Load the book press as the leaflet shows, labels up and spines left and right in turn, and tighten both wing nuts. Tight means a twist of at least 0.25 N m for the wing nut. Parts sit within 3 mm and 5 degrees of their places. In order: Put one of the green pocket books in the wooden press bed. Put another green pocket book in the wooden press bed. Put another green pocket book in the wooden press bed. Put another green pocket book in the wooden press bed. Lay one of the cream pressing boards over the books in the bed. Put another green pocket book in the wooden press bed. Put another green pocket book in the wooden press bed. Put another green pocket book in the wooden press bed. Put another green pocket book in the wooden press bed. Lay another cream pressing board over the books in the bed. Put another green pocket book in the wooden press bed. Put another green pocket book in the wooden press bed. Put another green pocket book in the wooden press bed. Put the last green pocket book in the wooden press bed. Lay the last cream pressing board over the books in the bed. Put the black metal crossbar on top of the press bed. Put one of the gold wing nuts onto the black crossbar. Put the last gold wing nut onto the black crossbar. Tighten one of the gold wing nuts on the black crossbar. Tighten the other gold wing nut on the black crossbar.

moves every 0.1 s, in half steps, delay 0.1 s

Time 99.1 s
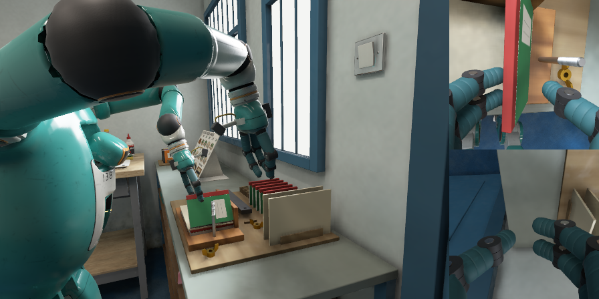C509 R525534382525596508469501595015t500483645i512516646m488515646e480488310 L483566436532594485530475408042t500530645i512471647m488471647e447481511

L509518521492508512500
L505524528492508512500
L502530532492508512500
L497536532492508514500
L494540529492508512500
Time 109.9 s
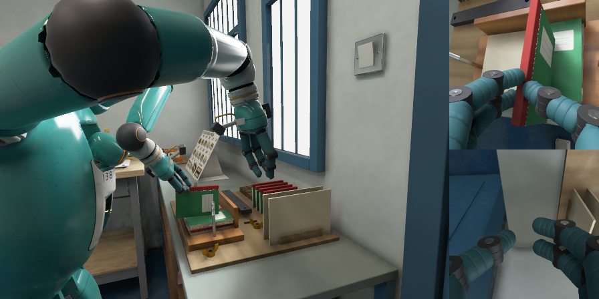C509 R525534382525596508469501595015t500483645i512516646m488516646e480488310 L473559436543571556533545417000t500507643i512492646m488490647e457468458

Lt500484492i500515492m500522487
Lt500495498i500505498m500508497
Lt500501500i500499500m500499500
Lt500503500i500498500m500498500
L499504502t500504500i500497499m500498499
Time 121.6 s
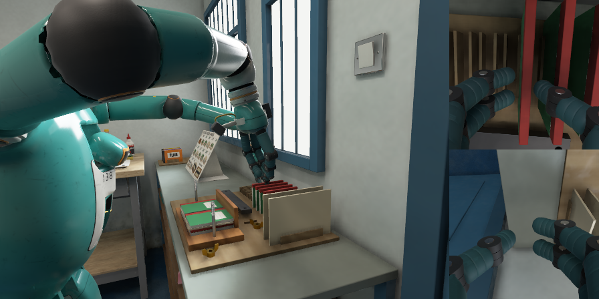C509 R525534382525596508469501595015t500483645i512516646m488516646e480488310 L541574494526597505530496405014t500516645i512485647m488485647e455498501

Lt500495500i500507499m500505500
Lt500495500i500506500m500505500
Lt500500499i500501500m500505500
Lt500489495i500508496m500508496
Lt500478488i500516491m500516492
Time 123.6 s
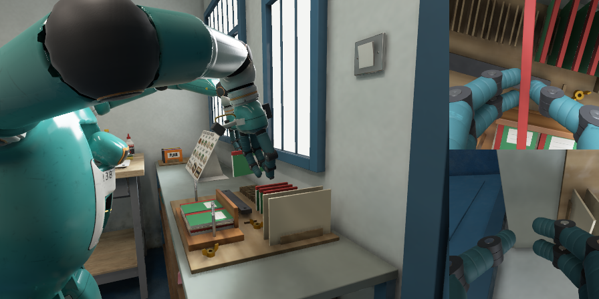C509 R525534382525596508469501595015t500483645i512516646m488516646e480488310 L518538486525596515561497421002t500511645i512491646m488491646e440464512

L458490480496410493500e503466474
L460490481496408493500e504468470
L458490480496408493500e506474471
L458490480496410493500e503478474
L459496482498410493500e507484473
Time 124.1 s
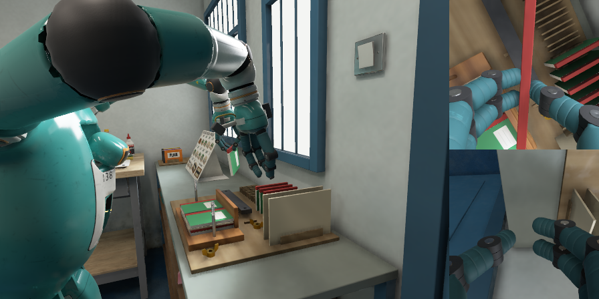C509 R525534382525596508469501595015t500483645i512516646m488516646e480488310 L506535481513595528599488495002t500511645i512491646m488491646e441456505

L461496483500410492500e507484473
L462502481502410494500e509488474
L462504481504410495500e509492474
L461508483505408495500e511496474
L461512483507410496500e511498476
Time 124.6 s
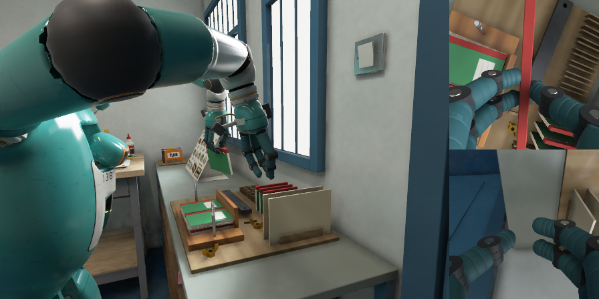C509 R525534382525596508469501595015t500483645i512516646m488516646e480488310 L495535477493594533568481571002t500511645i512491646m488491646e443453498

L461516483509410498500m500522488e512502480
L463514485509410498500e506500487
L463522485507410498500
L463532485507416496500
L470558490507440498500
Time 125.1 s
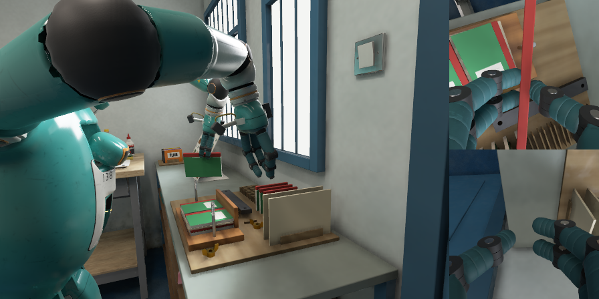C509 R525534382525596508469501595015t500483645i512516646m488516646e480488310 L482542472469593522484472595002t500511645i512491646m488491646e445454495

L483578493502468499500
L491572495500486500500
L496548499
L498522499
hold
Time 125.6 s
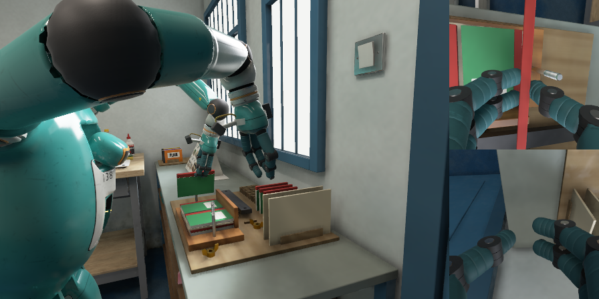C509 R525534382525596508469501595015t500483645i512516646m488516646e480488310 L480557471466592519470471591002t500511645i512491646m488491646e449461495

hold
hold
hold
L507510504
L512520508498498499500
L510524507
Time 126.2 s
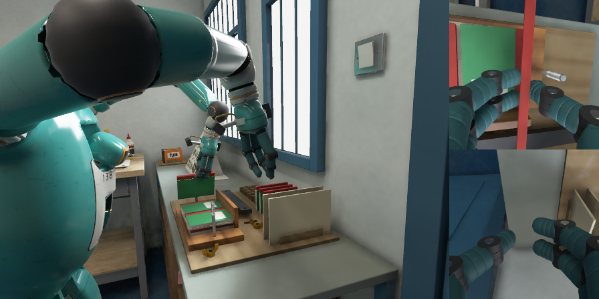C509 R525534382525596508469501595015t500483645i512516646m488516646e480488310 L481558471467593518470471591002t500511645i512491646m488491646e450463495

L507520504t500479489i500517492m500517492
L504512501t500493497i500506498m500506498
Lt500501500i500499500m500499500
Lt500502500i500498500m500498500
Lt500503500i500497500m500497500
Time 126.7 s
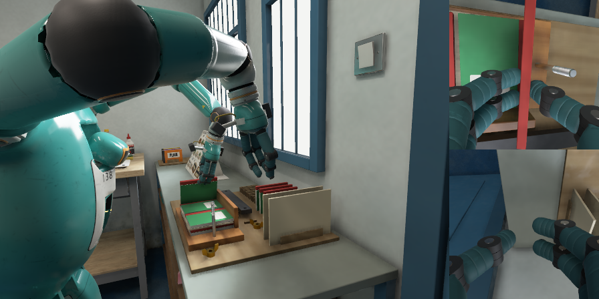C509 R525534382525596508469501595015t500483645i512516646m488516646e480488310 L482562472467593517469472591006t500513645i512490647m488490647e451465495

Lt500504500i500496500m500496500
Lt500512500i500488500m500488500
Lt500509500m500490500
Li500492500m500492500
hold
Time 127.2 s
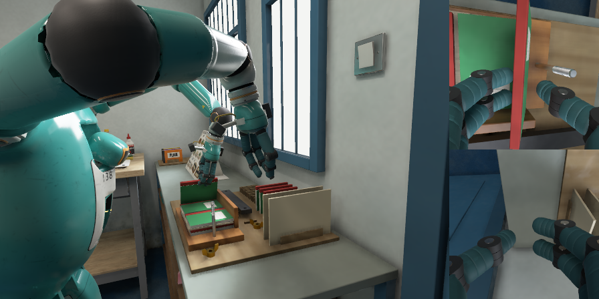C509 R525534382525596508469501595015t500483645i512516646m488516646e480488310 L482562472467593517469472591027t500523645i512479647m488479647e451465495

Lt500504500i500496500m500496500
L499506502502504494500t500512500i500489500m500488500
L498512501503506490500t500512500i500488500m500488500
L500516494505508489500t500509500
L504520485506508487500
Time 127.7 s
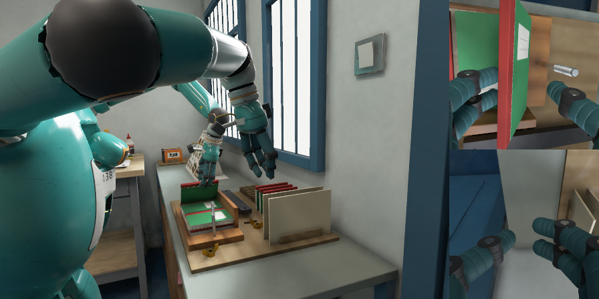C509 R525534382525596508469501595015t500483645i512516646m488516646e480488310 L482564472472594520470472591049t500534645i512467647m488468647e451464494

L507524475504508487500
L509530469503508488500
L509536469505508489500
L508540471505506489500
L507536475502504492500
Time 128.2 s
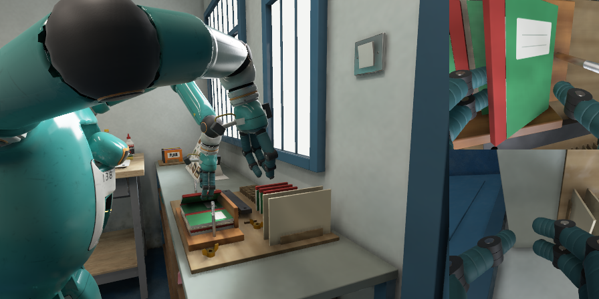C509 R525534382525596508469501595015t500483645i512516646m488516646e480488310 L484572465484595526474470592054t500536645i512464647m488465647e454466486

L506528477
L509516474i500500499
L510506470
L506502479
hold
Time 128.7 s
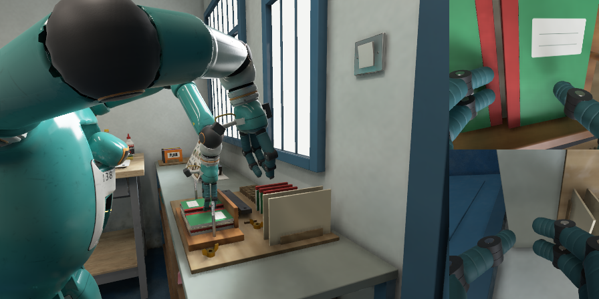C509 R525534382525596508469501595015t500483645i512516646m488516646e480488310 L486577458487595527475470592054t500536645i512465646m488465647e457470480

hold
Li500500501
L501498504
L498498514
L497498526
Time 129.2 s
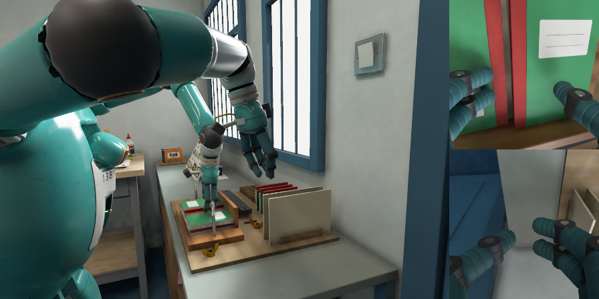C509 R525534382525596508469501595015t500483645i512516646m488516646e480488310 L486577459487595527475471592054t500536645i512464647m488465647e457470481

L493498525
L489500516
L492500506
L495500503
hold
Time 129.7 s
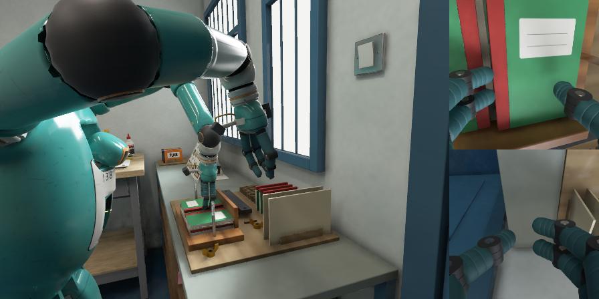C509 R525534382525596508469501595015t500483645i512516646m488516646e480488310 L485577463487595527475471592054t500536645i512464647m488465647e456468484

L500498500
L504492495
L507482491
L508462492500504500500
L511444497500512500500
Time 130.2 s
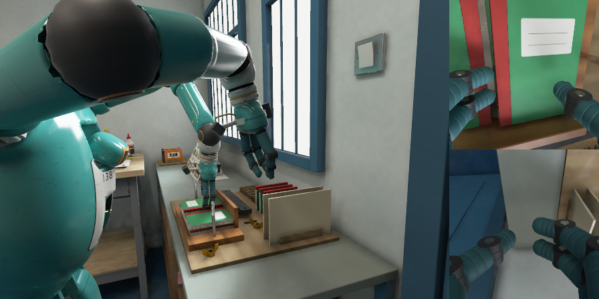C509 R525534382525596508469501595015t500483645i512516646m488516646e480488310 L485574462487595527475471592054t500536645i512464647m488465647e455466484

L525442507499540504500t500494499i500505499m500505499
L539452515498568508500t500497500i500504500m500504500
L550468522495582509500t500498500i500502500m500502500
L552482523495588509500t500491499i500508499m500508499
L553488525497588510500t500497500i500503500m500503500
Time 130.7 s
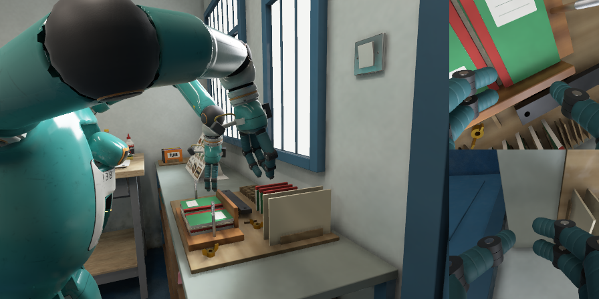C509 R525534382525596508469501595015t500483645i512516646m488516646e480488310 L495562465496596528527474592048t500533645i512468647m488468647e452463489

L551490525497588510500t500496500i500505500m500505500
L551490525495590509500i500501500m500501500e494512528
L551492525497590510500t500492499i500507499m500506499
L553494525500590508500t500498500i500503500m500503500
L553500525502590507500t500496500i500504500m500504500
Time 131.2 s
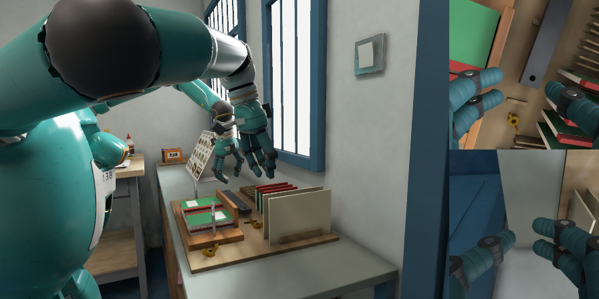C509 R525534382525596508469501595015t500483645i512516646m488516646e480488310 L510559471509597523590482540033t500525645i512475646m488475646e451468496

L553504525505590505500t500498501i500504501m500503501
L551506525507588504500t500496499i500504499m500503499
L551508525510588503500t500486496i500511497m500511497
L551510525510590503500t500498500i500502500m500502500
L551512525510590503500t500495499i500505499m500504499
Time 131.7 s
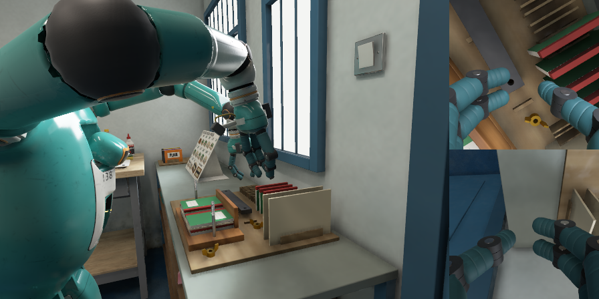C509 R525534382525596508469501595015t500483645i512516646m488516646e480488310 L526561478521597515586489451015t500515643i512484645m488483645e452477501

L551512525510588503500t500503503i500499502m500499502
L549514524510584503500t500498500i500502500m500501500
L544518522510578503500t500488495i500509497m500509497
L529526514506552502500t500498500i500501500m500501500
L513532506502524501500t500491497i500507498m500507498
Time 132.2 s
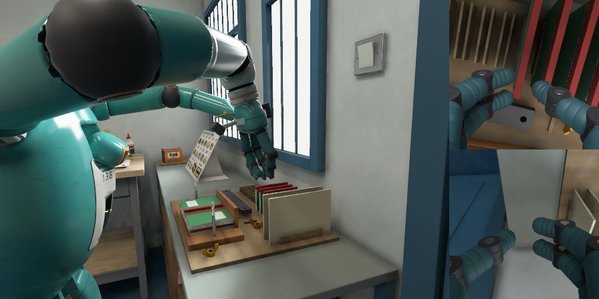C509 R525534382525596508469501595015t500483645i512516646m488516646e480488310 L538564484525597506536496407007t500511642i512487645m488486644e455489500

L504522501t500508504i500496503m500497503
L502508501501502498500i500496502m500497502
L500500500t500508503m500496502
Lt500503501
Li500499500
